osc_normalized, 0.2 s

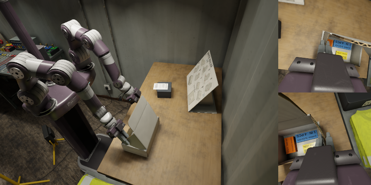R 490 -149 153, 66 -16 -73, -11 -99 12, 14. L 505 100 178, 64 -1 -77, 3 -100 4, 5. Base. Camera 803 -521 928, -34 66 -67, 93 35 -13

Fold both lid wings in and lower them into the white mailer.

[-0.035, 0.000, -0.051, 0.010, -0.223, -0.034, 0.99, -0.050, -0.011, -0.040, -0.027, -0.131, 0.035, 1.00, 0.000, -0.002, -0.001]
